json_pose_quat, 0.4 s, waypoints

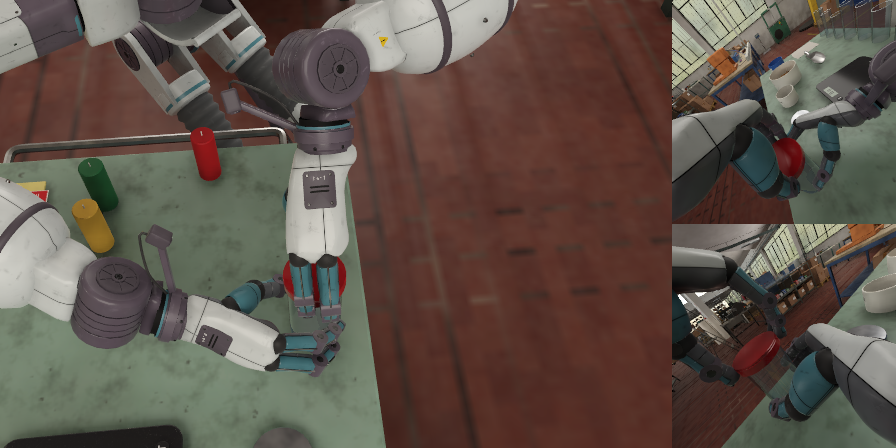R 560 -419 55, 19 86 -47, 98 -21 0, 63, tips 22 16 153, 30 100 155, 6 100 154. L 560 -413 140, 3 -3 -100, -70 71 -4, 70, tips 21 -11 153, 30 -102 155, 6 -102 155. Camera 833 -713 845, -35 44 -83, 77 63 1
{"right": {"position": [0.560, -0.419, 0.055], "rotation": [0.321, -0.669, -0.538, -0.399], "gripper": 0.063, "thumb": [0.022, 0.016, 0.153], "index": [0.030, 0.100, 0.155], "middle": [0.006, 0.100, 0.154]}, "left": {"position": [0.560, -0.413, 0.140], "rotation": [0.007, -0.380, 0.925, -0.019], "gripper": 0.070, "thumb": [0.021, -0.011, 0.153], "index": [0.030, -0.102, 0.155], "middle": [0.006, -0.102, 0.155]}}

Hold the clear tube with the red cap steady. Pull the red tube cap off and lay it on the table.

{"right": {"rotation": [0.322, -0.670, -0.538, -0.399], "gripper": 0.048, "thumb": [0.023, 0.038, 0.150], "index": [0.030, 0.086, 0.153], "middle": [0.006, 0.091, 0.153]}, "left": {"position": [0.560, -0.412, 0.172], "rotation": [0.018, -0.381, 0.923, -0.044], "gripper": 0.056, "thumb": [0.022, -0.033, 0.151], "index": [0.030, -0.087, 0.154], "middle": [0.006, -0.093, 0.153]}}
